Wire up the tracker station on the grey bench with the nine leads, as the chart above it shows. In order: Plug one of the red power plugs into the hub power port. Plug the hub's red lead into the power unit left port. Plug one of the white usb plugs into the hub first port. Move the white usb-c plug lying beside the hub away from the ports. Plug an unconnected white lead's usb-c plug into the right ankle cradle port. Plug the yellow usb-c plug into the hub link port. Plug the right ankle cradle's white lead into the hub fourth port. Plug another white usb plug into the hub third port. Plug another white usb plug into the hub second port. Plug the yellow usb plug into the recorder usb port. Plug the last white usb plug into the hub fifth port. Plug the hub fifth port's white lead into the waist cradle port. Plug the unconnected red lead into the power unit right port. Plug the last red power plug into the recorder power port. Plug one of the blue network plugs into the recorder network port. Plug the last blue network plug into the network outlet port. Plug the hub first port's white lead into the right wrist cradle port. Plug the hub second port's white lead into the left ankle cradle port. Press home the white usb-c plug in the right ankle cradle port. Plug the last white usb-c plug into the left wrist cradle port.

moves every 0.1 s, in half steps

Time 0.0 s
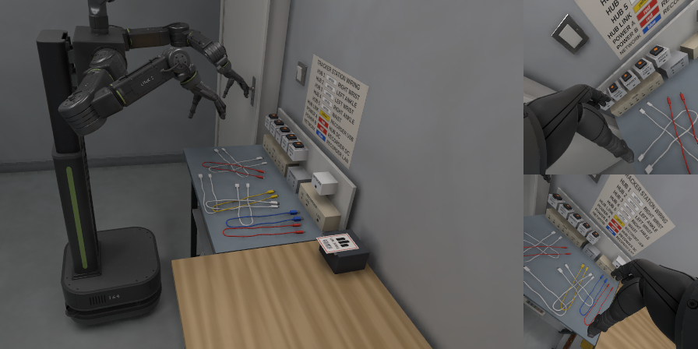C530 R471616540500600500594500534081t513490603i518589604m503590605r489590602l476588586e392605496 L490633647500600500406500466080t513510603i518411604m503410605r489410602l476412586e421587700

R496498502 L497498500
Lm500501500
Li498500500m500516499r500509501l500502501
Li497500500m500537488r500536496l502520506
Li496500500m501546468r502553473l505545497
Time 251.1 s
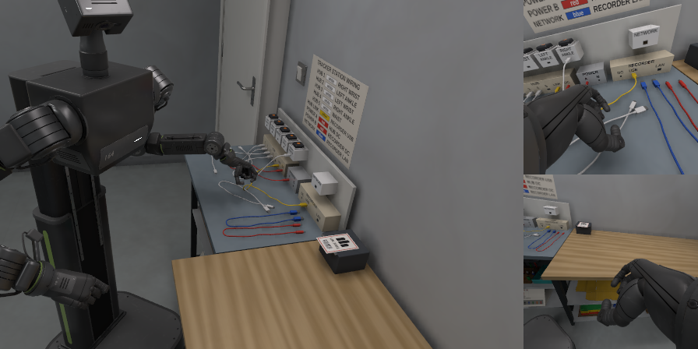C530 R425666398508585553599500486014t514520590i514558591m506536562r492534555l482533550e333633408 L510690559527588460417500445016t514481590i514440591m506463562r492466556l482467550e403660574

B505485474
hold
hold
hold
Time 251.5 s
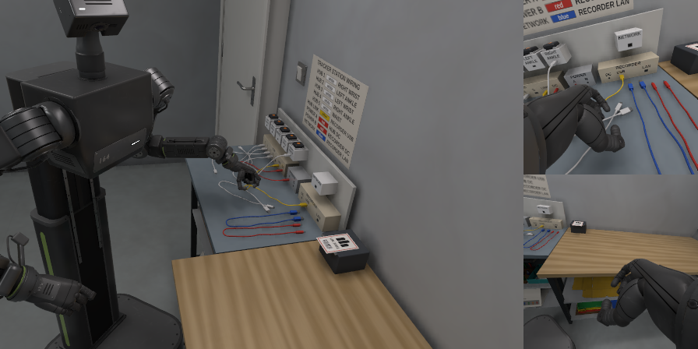C530 R422666395509585552599500483014t514520590i514558591m506536562r492534555l482533550e329633407 L512691553525588459415500447016t514481590i514440591m506463562r492466556l482467550e407660570

hold
hold
hold
hold
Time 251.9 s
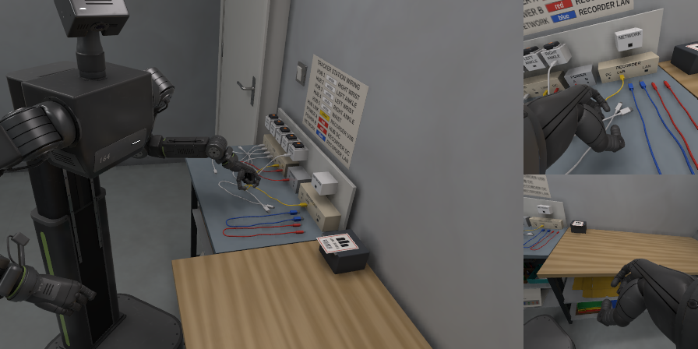C530 R422666395509585552599500483014t514520590i514558591m506536562r492534555l482533550e329633407 L512690553525588459415500447016t514481590i514440591m506463562r492466556l482467550e406660570

hold
L503502502
L517508508
L535518516
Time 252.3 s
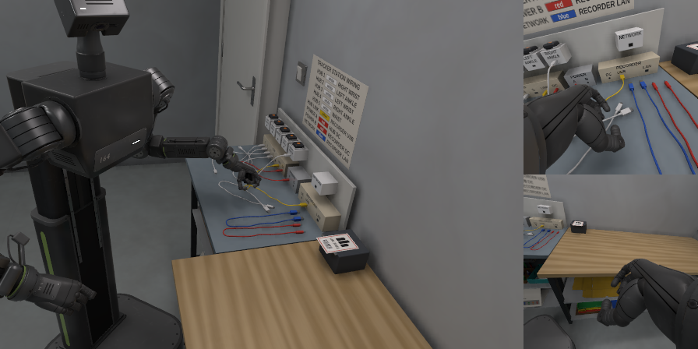C530 R422666395509585552599500483014t514520590i514558591m506536562r492534555l482533550e329633407 L513691553525588459415500447016t514481590i514440591m506463562r492466556l482467550e407660570

L566532532
L589544542
L590544543
L575536536
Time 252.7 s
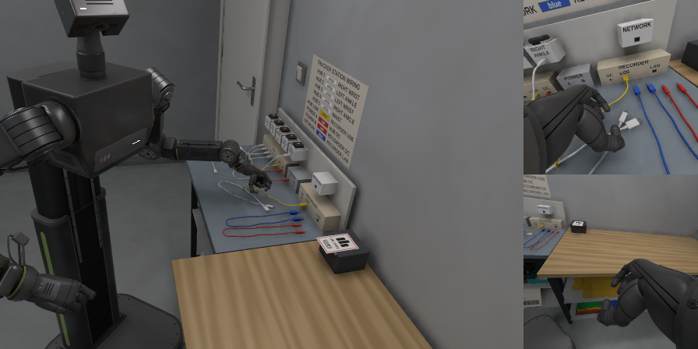C530 R422666395509585552599500483014t514520590i514558591m506536562r492534555l482533550e329633407 L525697559525587458415500448016t514481590i514440591m506463562r492466556l482467550e417662573

L546522525
hold
hold
hold
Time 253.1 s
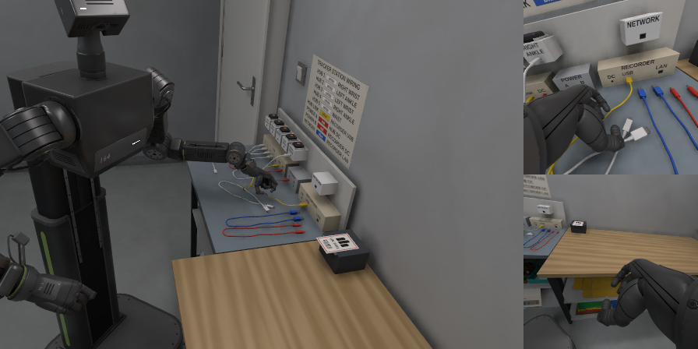C530 R422666395509585552599500483014t514520590i514558591m506536562r492534555l482533550e329633407 L529699561525587459415500448016t514481590i514440591m506463562r492466556l482467550e423662574

hold
hold
L503508482t500498500i500502500r500500499
L506518462t500496499i501504499m500500499r500500498l500500499
L510536437t499500500i500501500m500500501r500500499l500500501
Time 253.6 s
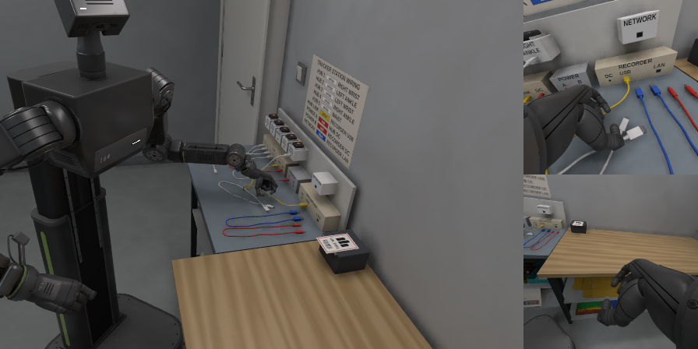C530 R422666395509585552599500483014t514520590i514558591m506536562r492534555l482533550e329633407 L530700559525588459415500447013t515479590i514442591m506463562r492466555l482467549e423663572

L512550421l500500501
L510556430t500502501r500500501
L507554450
L504540475i500499500
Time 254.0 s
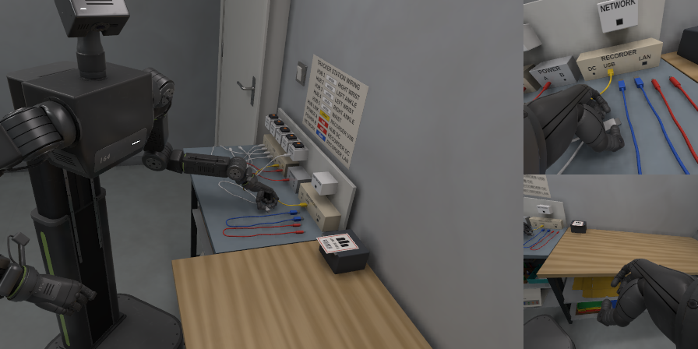C530 R422666395509585552599500483014t514520590i514558591m506536562r492534555l482533550e329633407 L531709548525588459415500447015t514480591i514442591m506463563r492466556l482467550e425667563

L500528490
L493514500
L485510504
L478510509
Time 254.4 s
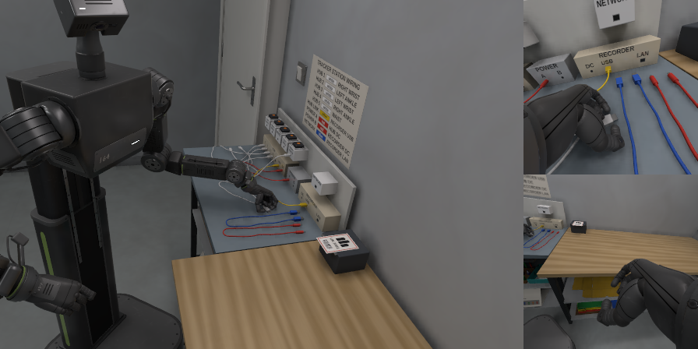C530 R422666395509585552599500483014t514520590i514558591m506536562r492534555l482533550e329633407 L530710548526588460415501448015t514480591i514441591m506463563r491466556l482467550e425668562

L476508512
L478508513r500500499
L482508514
hold
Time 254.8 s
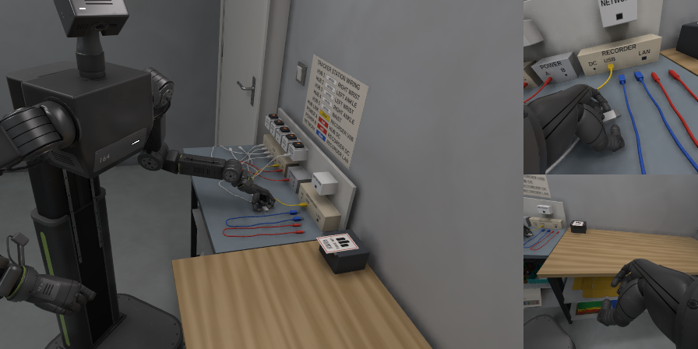C530 R422666395509585552599500483014t514520590i514558591m506536562r492534555l482533550e329633407 L528711549526588459415501448015t514480591i515441591m506463563r492466555l482467550e422667563

Li499501501
Li498501501
hold
L498508506
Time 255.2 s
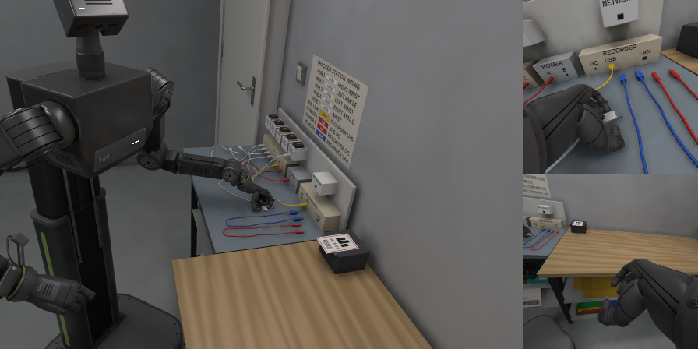C530 R422666395509585552599500483014t514520590i514558591m506536562r492534555l482533550e329633407 L527710550526588459415501448015t514480591i515442591m506463563r491466555l482467550e421667563

Li498500501
hold
hold
L498506503496500505500
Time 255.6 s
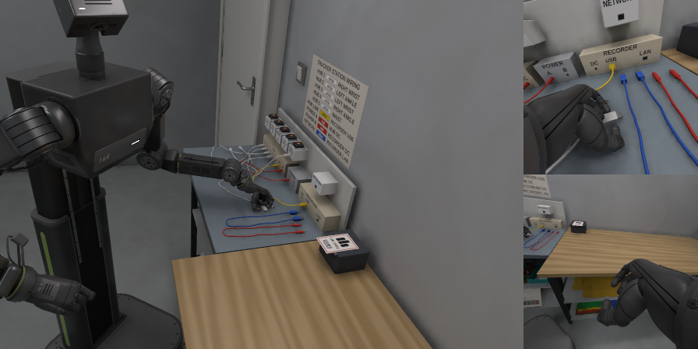C530 R422666395509585552599500483014t514520590i514558591m506536562r492534555l482533550e329633407 L527710550526588460415502448014t514480591i514443591m506463563r491466555l482467550e421667563

L495502504496504505500i498499501
L490502503496508505500
L486504505498514503500i498499501
L482506504498520503500
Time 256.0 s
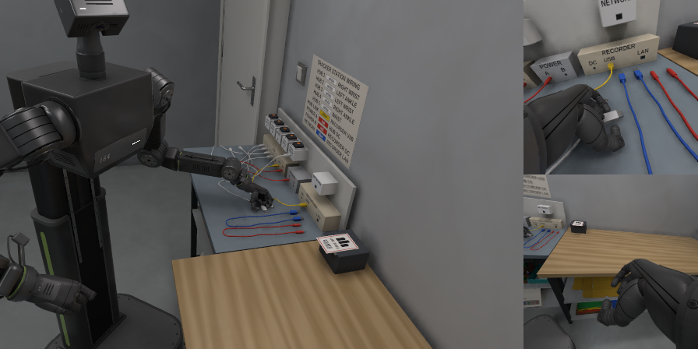C530 R422666395509585552599500483014t514520590i514558591m506536562r492534555l482533550e329633407 L526710550523587458412500452015t514480591i514441592m506463563r491466555l482467550e421666566

L478510506498526503500
L476510505498526503500
L478512506498524503500i499501499
Li499502499
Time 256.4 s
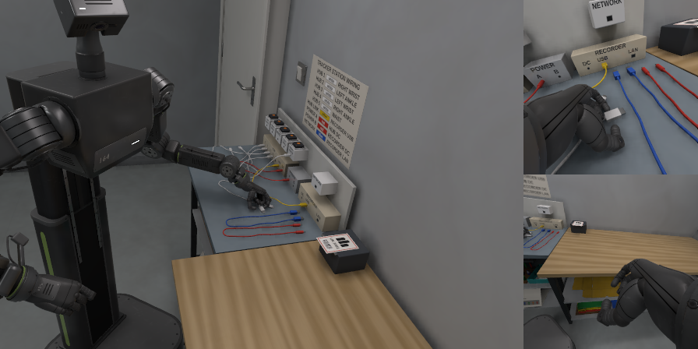C530 R422666395509585552599500483014t514520590i514558591m506536562r492534555l482533550e329633407 L523710550518587455407500464016t514480591i514440592m506463563r491466555l482467550e420661575

hold
Li499502500
Li499501500
Lm500500499
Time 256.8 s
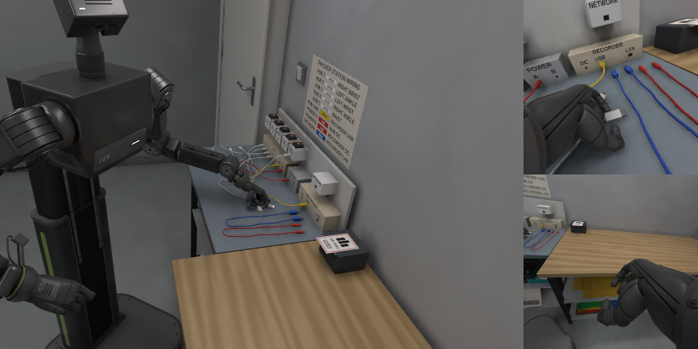C530 R422666395509585552599500483014t514520590i514558591m506536562r492534555l482533550e329633407 L522711550516587454406500466014t514480591i514443591m506463563r491466555l482467550e420660577

hold
L499504502499500502500m499500500
Li498499500r500500501
L499502502500502500500t500496500i500503501
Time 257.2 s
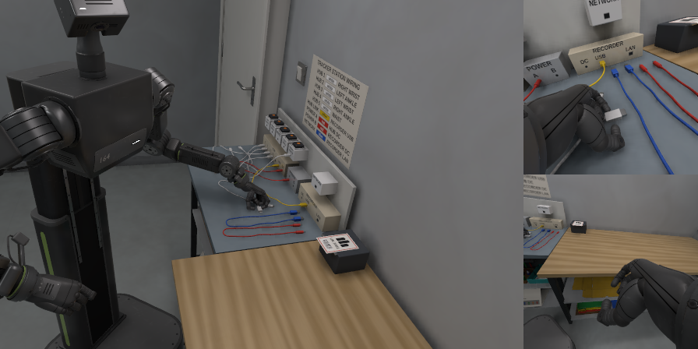C530 R422666395509585552599500483014t514520590i514558591m506536562r492534555l482533550e329633407 L522711550516587454406499466014t515480591i514443591m505463562r492466555l482467550e420660577

L498502503499506502500t500495500i500504501
L495504504499512502500i501505500
L495504504499514502500t500497500i501505500
L496504502500514500500t500498500i501505500e512474537
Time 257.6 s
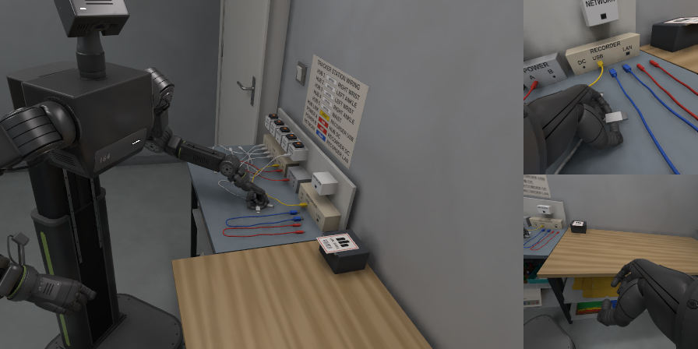C530 R422666395509585552599500483014t514520590i514558591m506536562r492534555l482533550e329633407 L521711550513587453405499470007t515475591i515447592m505463562r492466555l482467550e421658580

Lt500498500i500503500
Lt500500499i500503499
Lt500495497i501507496m501500498r500500498l500500498
Lt501490495i502511494m501500497
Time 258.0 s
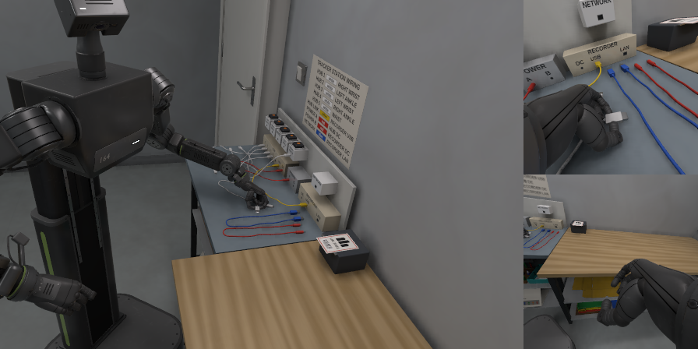C530 R422666395509585552599500483014t514520590i514558591m506536562r492534555l482533550e329633407 L521711551512588453403499474006t515475590i515449591m505463561r492466554l482467549e423656583

Lt501489495i502512494r500500498l501500498
Lm500500497r500500498l501500498
Lr500500498
Lt500489495m500500497r500500498l500500498
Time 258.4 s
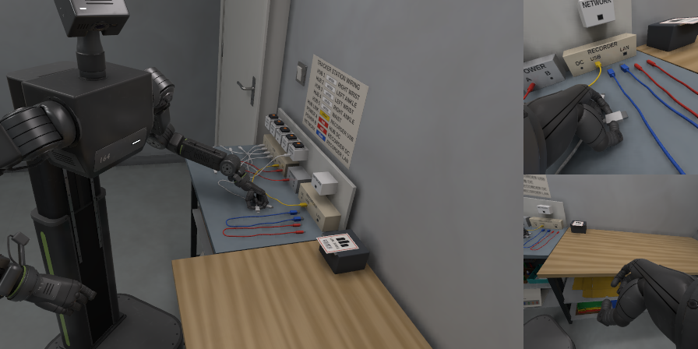C530 R422666395509585552599500483014t514520590i514558591m506536562r492534555l482533550e329633407 L521711551512588453403499474005t515474590i515449591m505463558r492466552l483467547e423656583

Lr500500498l500500498
hold
Lm500500498r500500498l500499498
hold
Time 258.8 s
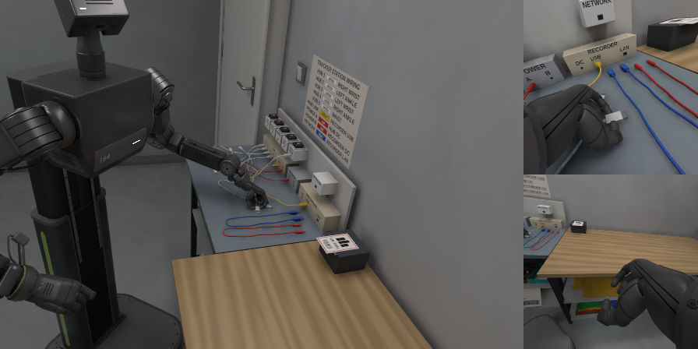C530 R422666395509585552599500483014t514520590i514558591m506536562r492534555l482533550e329633407 L521711551512587453403499474005t515474590i515449591m506463555r492467550l482467545e423656583

L499500502t501483491i503517490m500500498r500499498
L498494499t502478487i504520486m500499498l500499499
L498478499i504521486
L498454496t502479488i504520487r500499499l500499499
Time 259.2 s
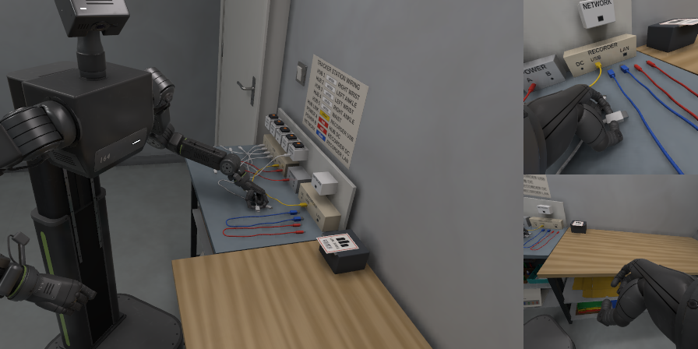C530 R422666395509585552599500483014t514520590i514558591m506536562r492534555l482533550e329633407 L521710551512588453403499474005t515474591i516450592m506462553r492466548l482466544e422655583

L486432495497496500500t501483491i503516490m500500499l500499499
L465414494497484500500t500488494i502512493r500499499l500499499
L440412500497472500500
L416420512500458500500t501485492i503514491r499499499
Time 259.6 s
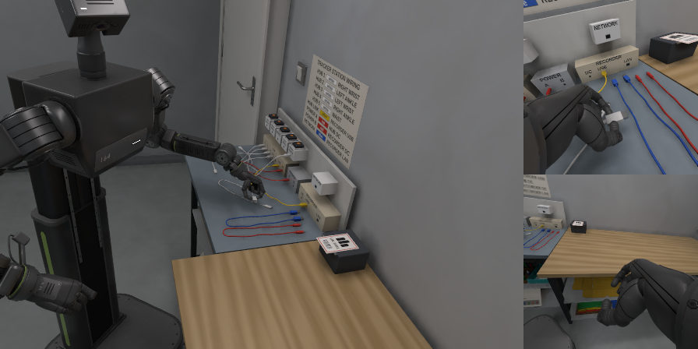C530 R422666395509585552599500483014t514520590i514558591m506536562r492534555l482533550e329633407 L515698550515587453406498466005t515474591i515450592m506462552r492465547l482464543e416655583

L404436531500448500500t502483490i504516489
L402452551500442500500t502481489i504518488e374490431
L410464570500436500500t502479487i504520486e388474446
L418474583500434500500t502477485i505521484e404468458
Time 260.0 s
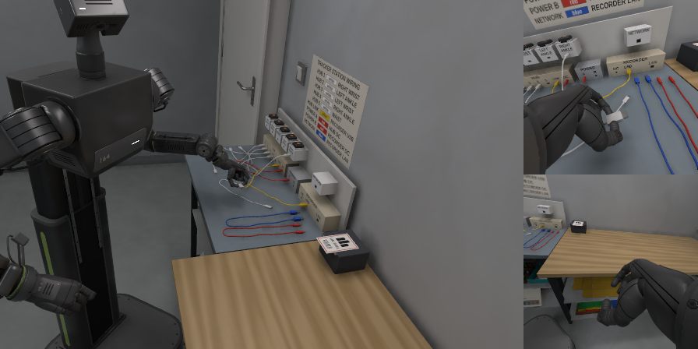C530 R422666395509585552599500483014t514520590i514558591m506536562r492534555l482533550e329633407 L501690557529587460420498440005t515474591i515450592m506462552r491464547l481464543e397654573

L430482593500432500500e421478448
L442488601500430500500e442494434
L455494606501428498500e466510429
L467500610500428500500e490516450
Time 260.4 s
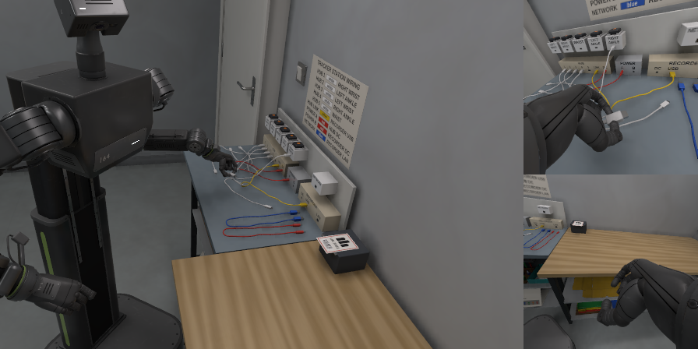C530 R422666395509585552599500483014t514520590i514558591m506536562r492534555l482533550e329633407 L493688573542587473447499415005t515474591i515450592m506462552r491464547l481464543e387652564

L482504614501428498500e511522476
L495508616500430500500e532518511
L508512619503432500500e545510544
L520514620503436500500e559500572
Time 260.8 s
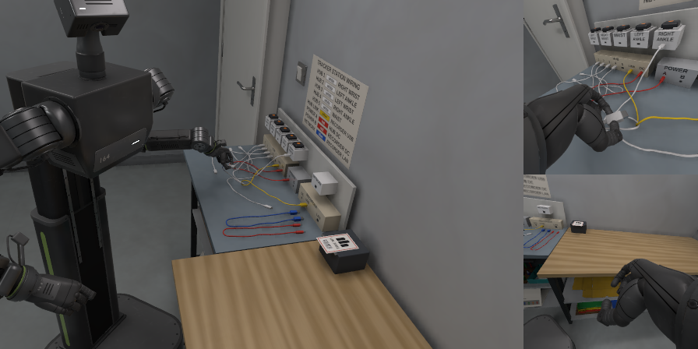C530 R422666395509585552599500483014t514520590i514558591m506536562r492534555l482533550e329633407 L492689591549587489481498402005t516474591i515450592m506462552r491464547l481464543e390654564

L530516623503442500500e570500577
L540518623503448500500e580510563
L548522619501460498500e586516549
L556524615e584512545
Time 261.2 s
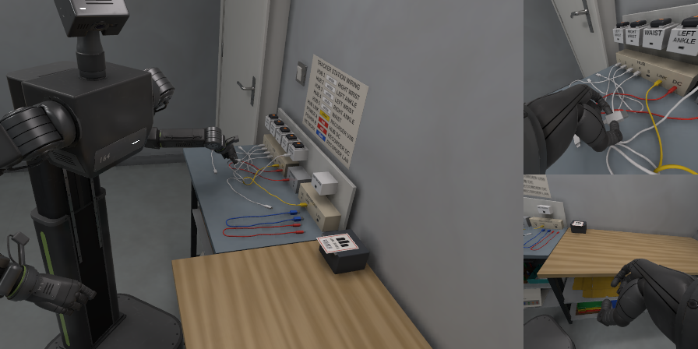C530 R422666395509585552599500483014t514520590i514558591m506536562r492534555l482533550e329633407 L498692610551586502506499400005t516474591i515450592m506462552r491464547l481464543e401655574

L554524601e574504541
L547518580502494501500e559500534
L532512557
hold
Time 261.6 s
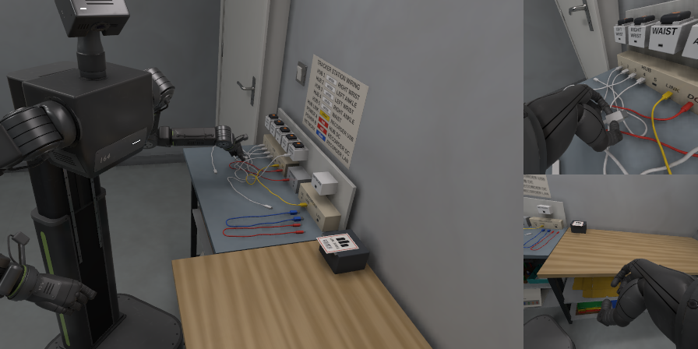C530 R422666395509585552599500483014t514520590i514558591m506536562r492534555l482533550e329633407 L505695622550586504510499400005t516474591i515450592m506462552r491464547l481464543e410655580

hold
Lt501481488i504518487
L502500501t501486492i503514491m500499499r500499499
Lt500489494i502511493
